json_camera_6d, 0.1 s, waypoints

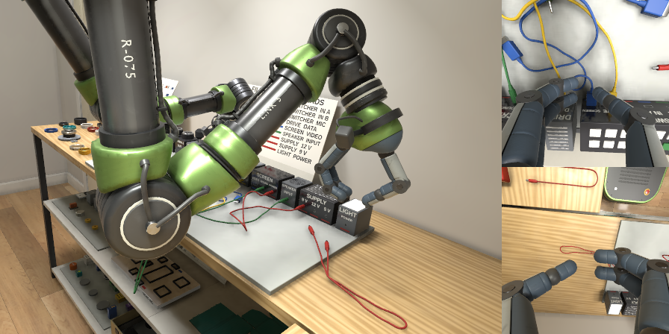R 158 54 541, -7 94 33, -81 -25 53, 20, tips 0 -19 130, 12 18 131, -12 18 131. L -90 -10 1130, -6 95 31, -64 -27 72, 19, tips 0 18 145, 12 -18 147, -12 -17 147. Base. Camera 447, 7 -94 -33
{"right": {"position": [0.158, 0.054, 0.541], "rotation": [-0.582, 0.225, -0.782, -0.810, -0.249, 0.531], "gripper": 0.020, "thumb": [0.000, -0.019, 0.130], "index": [0.012, 0.018, 0.131], "middle": [-0.012, 0.018, 0.131]}, "left": {"position": [-0.090, -0.010, 1.130], "rotation": [-0.763, 0.155, -0.628, -0.644, -0.271, 0.716], "gripper": 0.019, "thumb": [0.000, 0.018, 0.145], "index": [0.012, -0.018, 0.147], "middle": [-0.012, -0.017, 0.147]}, "base": [0.000, 0.000, 0.000]}

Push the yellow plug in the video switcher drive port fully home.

{"right": {"position": [0.158, 0.054, 0.541], "rotation": [-0.582, 0.225, -0.782, -0.810, -0.248, 0.531], "gripper": 0.020, "thumb": [0.000, -0.019, 0.130], "index": [0.012, 0.018, 0.131], "middle": [-0.012, 0.018, 0.131]}, "left": {"position": [-0.104, -0.017, 1.151], "rotation": [-0.739, 0.167, -0.653, -0.670, -0.278, 0.688], "gripper": 0.018, "thumb": [0.000, 0.019, 0.145], "index": [0.012, -0.018, 0.147], "middle": [-0.012, -0.018, 0.146]}, "base": [0.000, 0.000, 0.000]}
